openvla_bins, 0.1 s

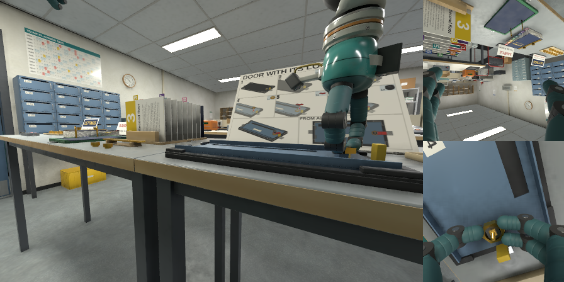R 188 17 219, 0 99 10, 76 -6 65, 17, tips 0 -20 129, 12 12 130, -12 16 131. L -403 -307 311, -9 41 91, -100 -7 -7, 126, tips 0 75 145, 12 -74 147, -12 -74 147. Base. Camera 58, 0 -100 -9

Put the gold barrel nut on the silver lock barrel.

128 128 128 128 128 128 5 128 126 129 128 129 128 128 130 129 128 128 128 128 128 128 255 128 128 128 128 128 128 128 128 128 128 128 128
